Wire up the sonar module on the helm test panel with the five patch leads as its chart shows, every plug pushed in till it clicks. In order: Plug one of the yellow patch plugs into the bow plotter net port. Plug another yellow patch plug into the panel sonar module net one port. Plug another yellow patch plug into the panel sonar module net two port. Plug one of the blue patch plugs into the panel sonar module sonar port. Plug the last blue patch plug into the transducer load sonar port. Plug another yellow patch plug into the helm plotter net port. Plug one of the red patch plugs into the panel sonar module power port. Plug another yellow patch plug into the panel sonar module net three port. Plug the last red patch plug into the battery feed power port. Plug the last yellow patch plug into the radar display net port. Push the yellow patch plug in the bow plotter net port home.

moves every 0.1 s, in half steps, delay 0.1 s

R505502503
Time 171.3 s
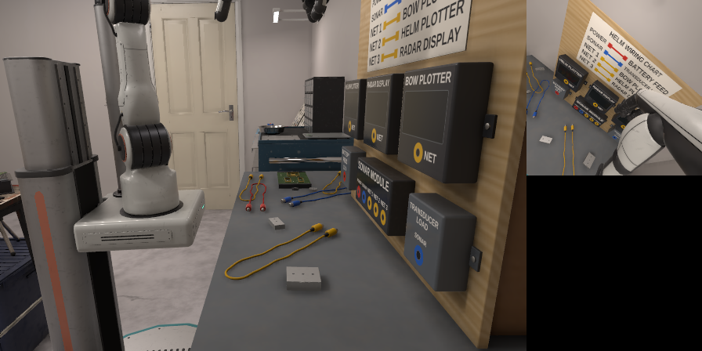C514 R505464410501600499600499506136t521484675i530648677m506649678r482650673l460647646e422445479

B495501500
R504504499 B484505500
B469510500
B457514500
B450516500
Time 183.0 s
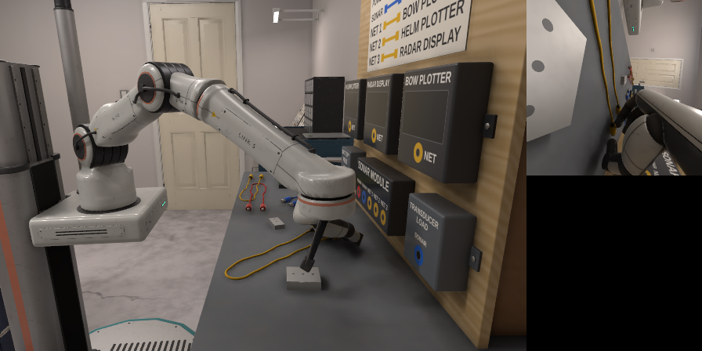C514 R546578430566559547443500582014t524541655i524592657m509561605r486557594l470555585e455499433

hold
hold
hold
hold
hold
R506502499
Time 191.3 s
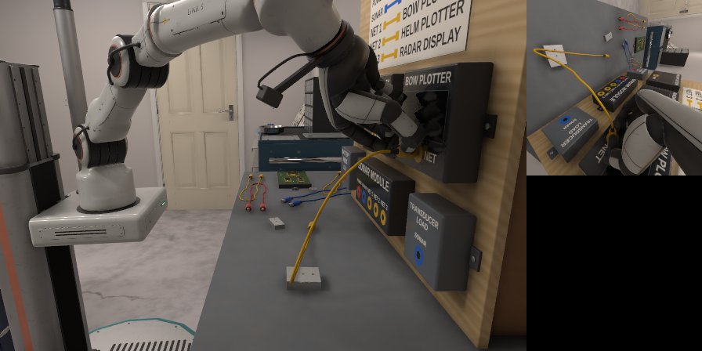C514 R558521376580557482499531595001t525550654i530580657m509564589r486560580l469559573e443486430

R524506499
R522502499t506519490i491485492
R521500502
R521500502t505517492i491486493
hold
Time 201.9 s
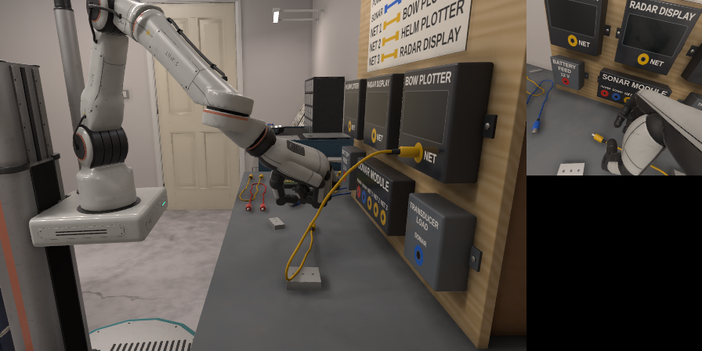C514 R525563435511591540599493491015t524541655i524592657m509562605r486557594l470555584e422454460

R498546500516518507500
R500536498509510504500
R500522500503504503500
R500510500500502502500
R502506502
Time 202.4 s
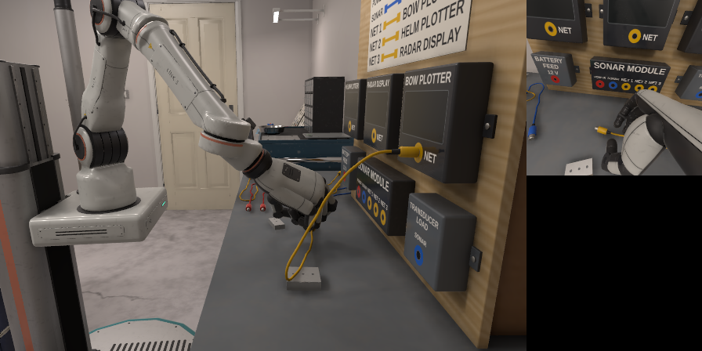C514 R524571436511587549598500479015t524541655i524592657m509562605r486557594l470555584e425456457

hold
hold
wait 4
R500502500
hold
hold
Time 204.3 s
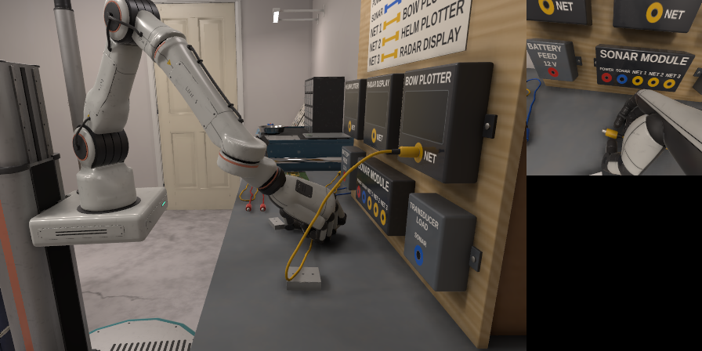C514 R531581443511587549598500479015t524541655i524592656m509562605r486557594l470555584e433461456

R502504500
Rt500502500i500497500
Rt500504500i501495500
hold
Rt500503500i501495500
Rt499503500i500495500
Ri500495500
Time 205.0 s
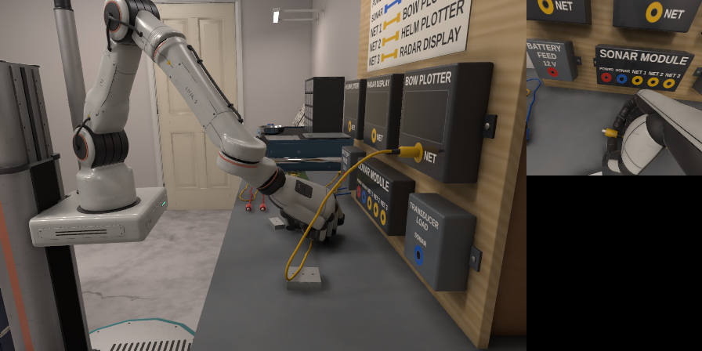C514 R531581443511587549598500478008t525545655i526586657m509562605r486557594l470555584e433460456

Rt499503500i500495500
Rt500504500i501495500
Rt500504500i500498500
Rt500502499i500497498m500500499r499501499
Rt500506497i501493496m500500496r500500496l501501497
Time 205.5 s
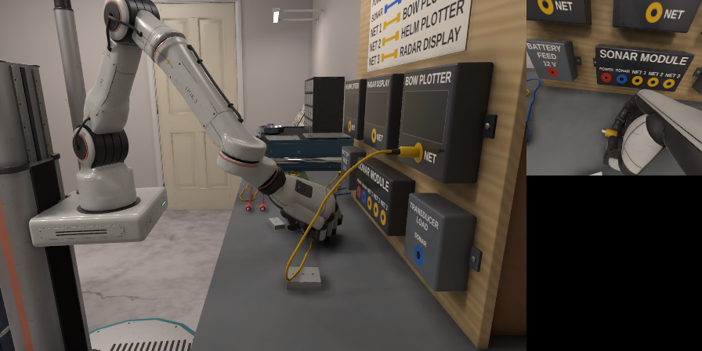C514 R531581443511587549598500478003t525548655i526582657m509562605r486557594l470555584e433460456

Rt501509495i502490494m500500495r500500496l501501496
R502496500t500506497i501494497m500500495r500500496
R504458499t500503499i500497499m500500496r500500496l501501496
R504416499m500500496r500500496
R504396499t501504498i501496498m500500496r500501496l501501497
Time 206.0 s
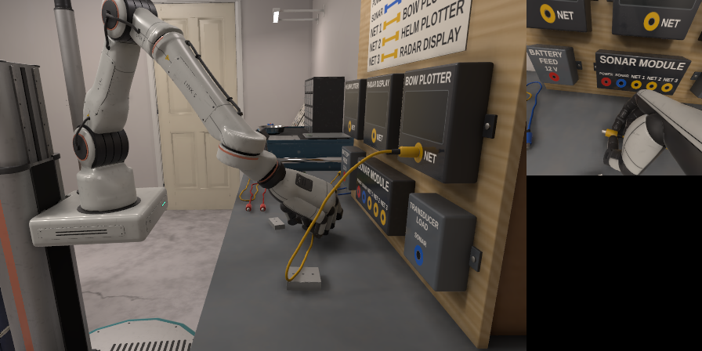C514 R531575443511586549598500478002t524548654i526580656m509562598r486557587l470556579e431459457

R504396499500500498500t501505498i501495497m500500496r500501496l500501497
R504400499501506494500t501506497i501494496m500500496r500501496l500501497
R503408497501514487500t501507497i501493496m500500496r499501496l500501497
R503426495500520482500t501508496i501492496m500501496l500501497
R505444495499524478500t501509496r499502498
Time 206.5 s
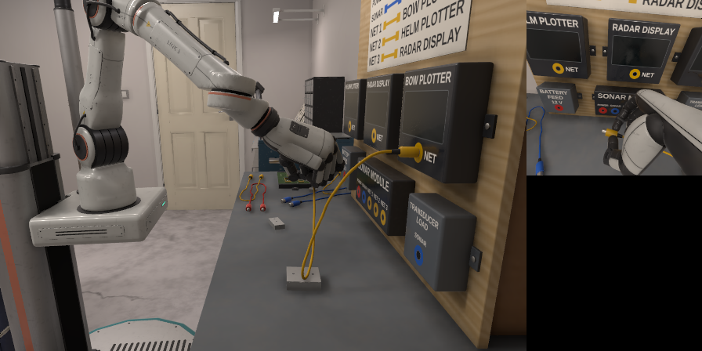C514 R532547442522585548595492471002t524548654i526580656m509562591r486558581l470558574e417451466

R505458495501528475500t501510496i501491496m500501498l500501499
R503464493501530475500r500502499
R502474491499530478500
R503484493500528482500
R503494493501526485500
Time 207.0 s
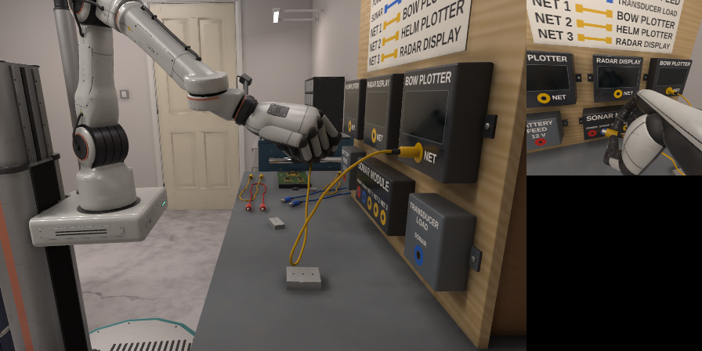C514 R534536440551577538580473447002t524549654i526580656m509564589r486560580l469559572e404446476

R505498493501524487500
R505502493500522490500
R505504493500522492500
R504504491501522494500t501508497i501492496r499501499
R505504493501520496500t502509497i502491496
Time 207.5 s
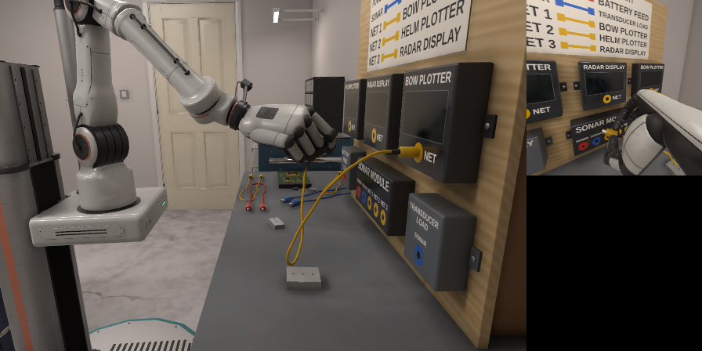C514 R534534437565571526564466431002t524549654i526580656m509564589r486560580l469559572e400446479

R505504495503520495500t502508497i502492497
R505504495503520497500t502509496i502491496
R505502495502520498500t501510496
R505502495502520500500
R505504497504520499500
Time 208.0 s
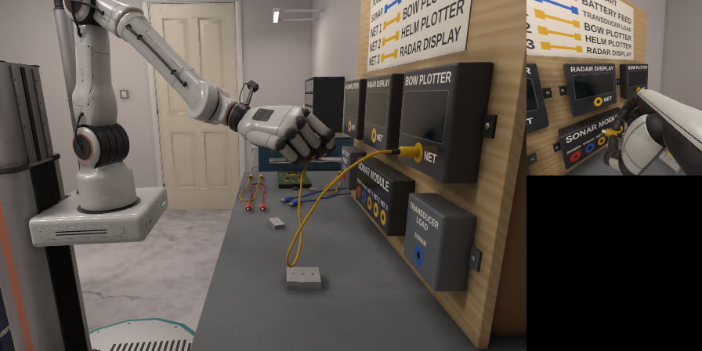C514 R535534434572568515549467419002t524549654i527580656m509564589r485561579l469559572e399445481

R505506495504520501500
R505508495503520503500
R505508495503520503500
R505512495505520505500
R507516494506520507500
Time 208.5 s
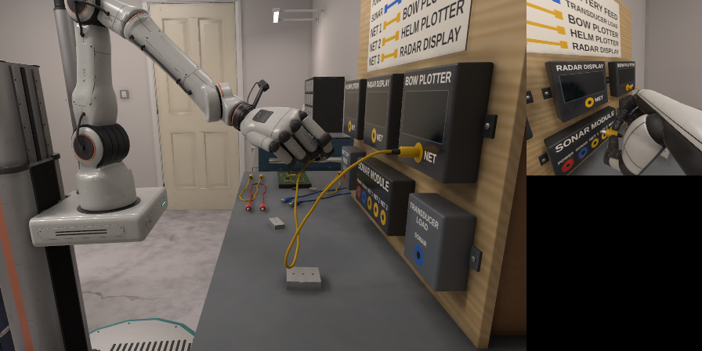C514 R535536432572569504534471410002t524549654i527580656m509564589r485561579l469559572e400445481

R507520494506520509500
R505526493504522511500
R507532492507524513500
R507540492507524515500
R507546492508526519500
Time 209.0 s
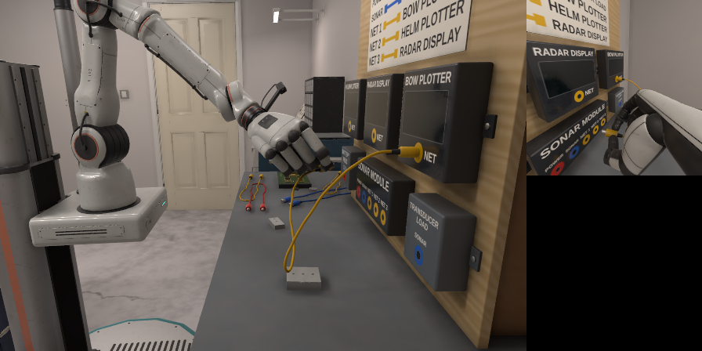C514 R535542429565576495517479404002t524549654i527580656m509564589r485561579l469559572e406446481

R509552492510528520500
R522562495510528520500
R536564496510524518500
R542552497507516513500t503510496
R540532498
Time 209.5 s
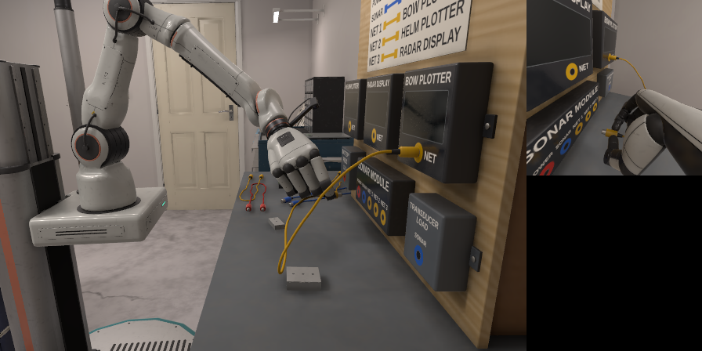C514 R539558428549586489496489401002t524549654i527580656m509564589r485561579l469559572e424451479

R528516498500500502500
R514508499
R506504499
Rt501507498i500494497
Rt501504499i500496498
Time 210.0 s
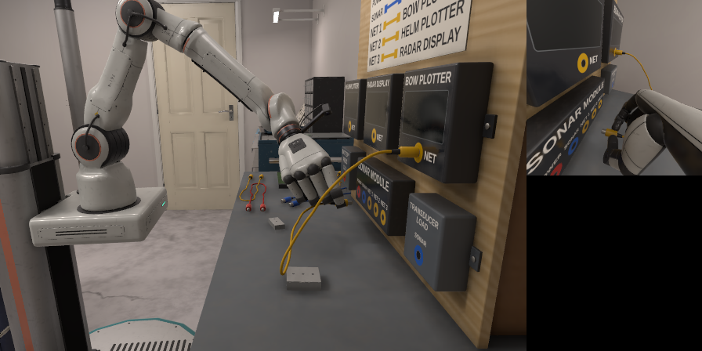C514 R543561428547587489495490401002t525549654i527580656m509564589r485561579l469559572e431455479

R504502501
hold
hold
R504502499
hold
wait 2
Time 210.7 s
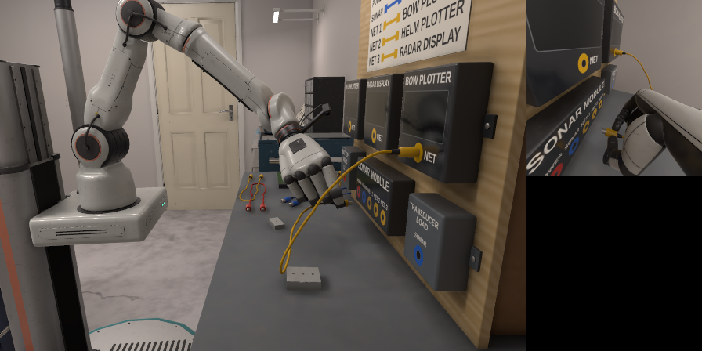C514 R544561428548587489496490401003t525548655i526580657m509564589r485561579l469559572e431455479

R529504500500500498500
R551506499
R549508500500500498500
R530502498t501506498i501495498
R520500498t501507497i501494497
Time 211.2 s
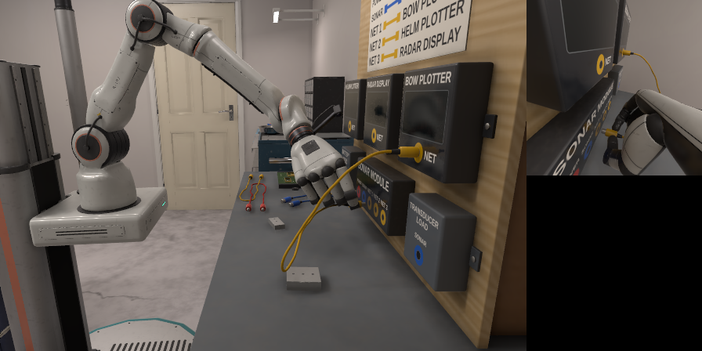C514 R552562428549587489495490401003t525548655i526580657m509564589r485561579l469559572e437458478

R518500498t501506498i501495498
R516502499t501505498i501496498
R514502499
Rt502505498i501495498
hold
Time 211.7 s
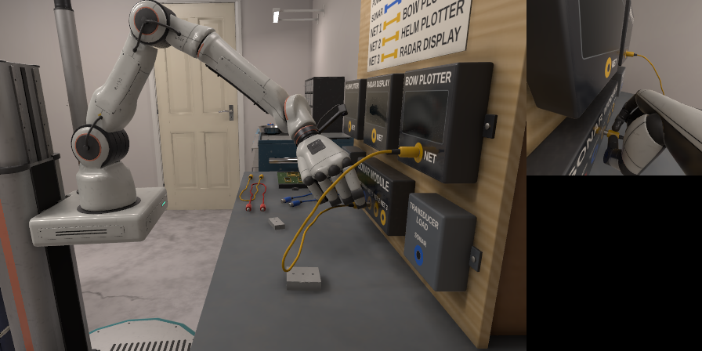C514 R555562428549586489495489401001t525549654i526580656m509564589r485561579l469559572e439459478

Rt502505498i501495498
Rt502506498i501494497
Rt501507497i501493496
Rt501508497i501492496
Rt502509496
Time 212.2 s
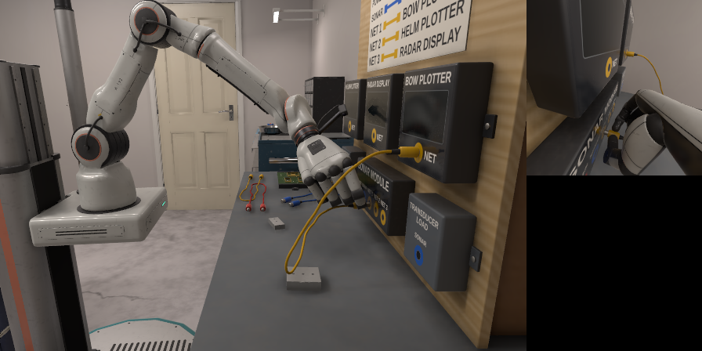C514 R555562428549586489495489401001t525549654i526579656m509564589r485561579l469559572e439459478

Ri502491495
R498502500t502511496i502490495
R490502500
R486504501t501509497i501492497
R492502500t501505498i501495498
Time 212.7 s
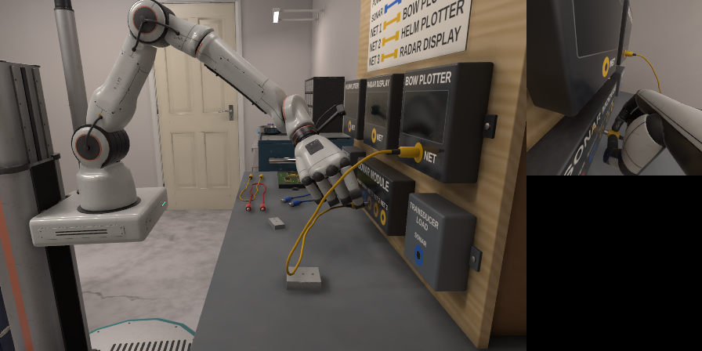C514 R553562428549586489495489401000t526550655i526580657m509564589r485561579l469559572e438459478

Rt501504498
hold
hold
R506502501501500504500
R510502500501498504500
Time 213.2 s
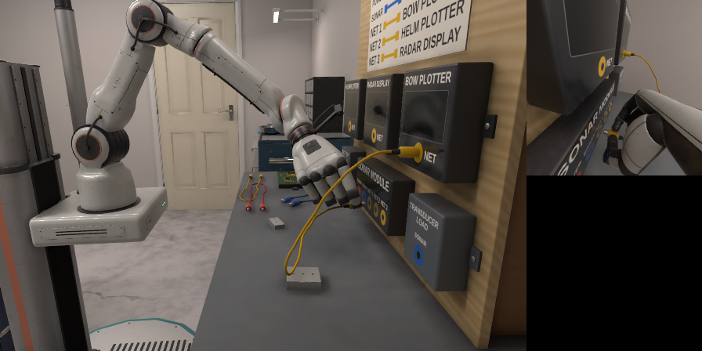C514 R552562428549586489495489401001t526549655i526579657m509564589r485561579l469559572e437458478

R512500499501498504500
R510500500501498504500
R514500499
R516502499
R516502499
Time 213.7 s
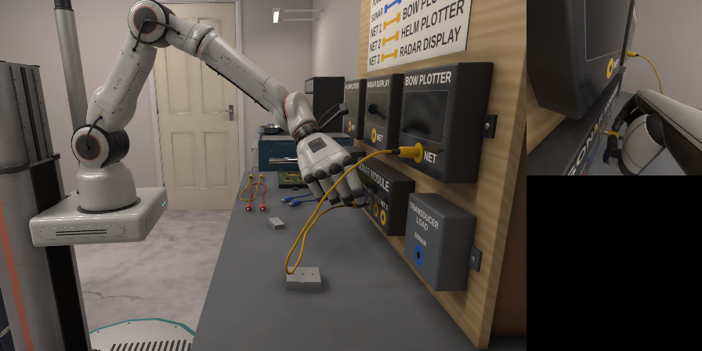C514 R554561428547588490497490401001t526549655i526579657m509564589r485561579l469559572e438459478

R514502499
Rt501507497i501495497
Rt501508497i501494497
Rt502509496i501493496
Rt502510496i501492496
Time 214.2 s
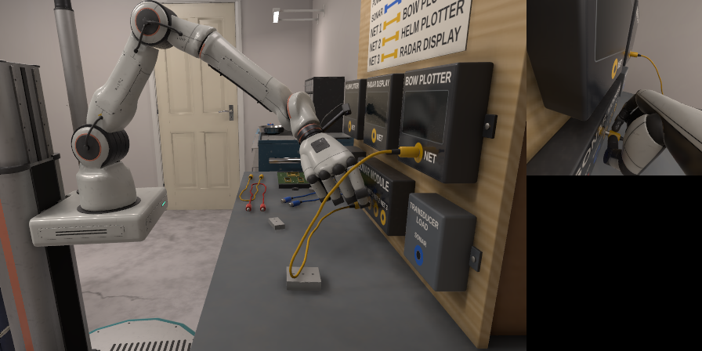C514 R556561428546588490497490401001t525549655i526579657m509564589r485561579l469559572e440460478

Rt502511495i502491495
hold
hold
hold
hold
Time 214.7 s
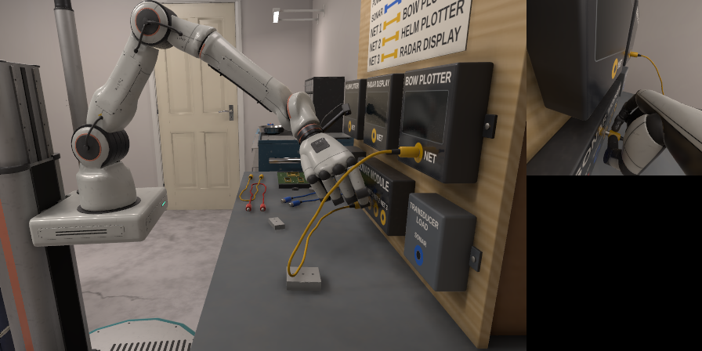C514 R556561428547588490498490401001t525549654i527579657m509564589r485561579l469559572e440460478

hold
R510498498499506496500t503513494i502489493m500500501
R512496498500510490500t503520491i503483490r500500501
R516496499499512488500t504521490i503482489r500501500
R518498496499514488500
R520498496500512490500m500500499
